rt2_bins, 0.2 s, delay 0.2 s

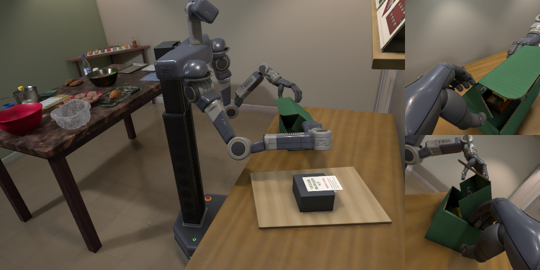R 517 -132 84, -9 55 -83, -8 83 55, 43, tips 15 16 125, 21 77 126, 4 72 126, -13 78 122, -27 80 109. L 455 111 153, 18 -53 -83, -89 27 -37, 58, tips 15 -10 124, 21 -82 125, 4 -84 125, -12 -85 121, -27 -87 109. Base. Camera 417 -1291 752, -27 83 -48, 96 24 -11

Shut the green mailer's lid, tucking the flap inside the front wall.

0 128 130 118 121 130 127 141 128 128 128 128 128 128 128 130 128 128 128 128 128 128 128 127 127 128 127 124 128 99 128 128 128 128 127 127 128 128 128 128 128 128 128 128 128 128 128 128
